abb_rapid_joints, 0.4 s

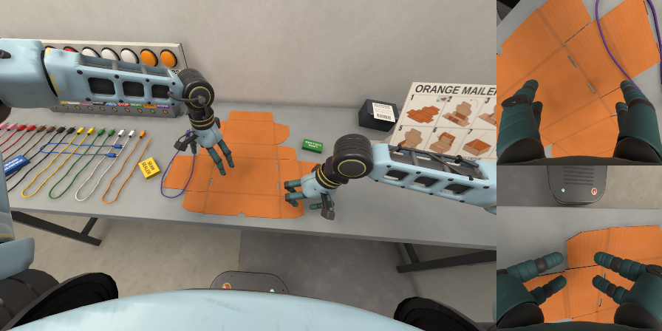R joints 84 61 -94 132 85 -74 -19, 353 -139 31, 0 21 -98, 0 98 21, 35, tips 19 -26 111, 19 25 110, -19 25 110, -19 -25 111. L joints 122 33 -126 104 -67 69 112, 462 140 90, -1 1 -100, 58 81 0, 112, tips 19 66 131, 19 -66 131, -19 -66 131, -19 66 131. Torso joints 668. Base. Head 4 53. Camera 128 4 500, 60 4 -80, 6 -100 0
T_ROB_R: MoveAbsJ [83.6,61.0,-93.6,132.0,85.1,-73.8,-19.2], vmax, fine, tool0;
T_ROB_R: g_MoveTo 35.5;
T_ROB_R: Set_thumb [18.6,-26.4,110.7];
T_ROB_R: Set_index [18.6,25.3,110.5];
T_ROB_R: Set_middle [-18.6,25.3,110.5];
T_ROB_R: Set_ring [-18.6,-25.3,110.5];
T_ROB_L: MoveAbsJ [122.0,33.4,-126.0,103.7,-66.6,69.4,111.6], vmax, fine, tool0;
T_ROB_L: g_MoveTo 111.7;
T_ROB_L: Set_thumb [18.6,66.1,131.0];
T_ROB_L: Set_index [18.6,-66.1,131.0];
T_ROB_L: Set_middle [-18.6,-66.1,131.0];
T_ROB_L: Set_ring [-18.6,66.1,131.0];
Set_torso [668.3];
Set_base [0.0,0.0,0.0];
Set_head [3.6,52.9];

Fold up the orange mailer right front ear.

T_ROB_R: MoveAbsJ [83.6,61.0,-93.6,132.1,85.0,-73.8,-19.0], vmax, fine, tool0;
T_ROB_R: g_MoveTo 36.0;
T_ROB_R: Set_thumb [18.6,-26.7,110.8];
T_ROB_R: Set_index [18.6,26.0,110.6];
T_ROB_R: Set_middle [-18.6,26.0,110.6];
T_ROB_R: Set_ring [-18.6,-25.9,110.6];
T_ROB_L: MoveAbsJ [114.6,18.0,-128.5,93.7,-65.3,60.8,150.2], vmax, fine, tool0;
Set_base [0.0,-0.2,0.0];
Set_head [3.7,52.9];
